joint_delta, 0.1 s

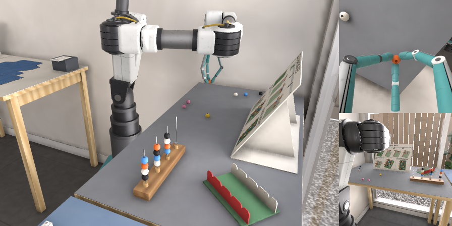R joints 98 4 -85 97 -91 95 104, 407 158 860, 1 1 -100, -98 21 -1, 13, tips 0 -11 199, 12 7 199, -12 7 199. Torso joints 237. Base. Camera 421 -1143 1283, -15 89 -43, 99 16 0

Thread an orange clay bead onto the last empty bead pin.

R505597515601523518581487t500510497i485492494m513494495 B500500500
